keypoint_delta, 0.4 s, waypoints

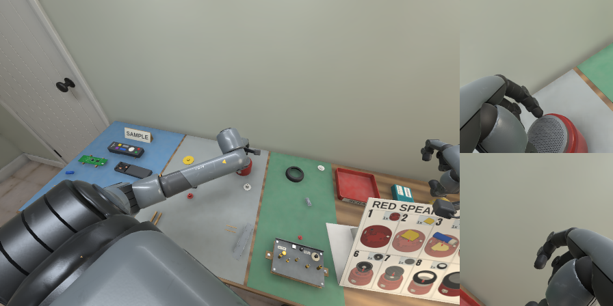R 458 351 261, 28 87 41, 19 -46 87, 26, tips 17 17 108, 27 75 109, 6 44 74, -13 40 67. L 54 614 525, 7 100 -2, -23 0 -97, 33, tips 17 -12 123, 27 -80 125, 6 -44 75, -13 -40 67. Base. Camera 1515, 0 74 67, 100 0 0

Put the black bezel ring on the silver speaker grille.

R500500500499502496501498504t500500500i500500500m500500500r500500499 L501493501499499502497500494t500500500i499500500r500500500 B500500500
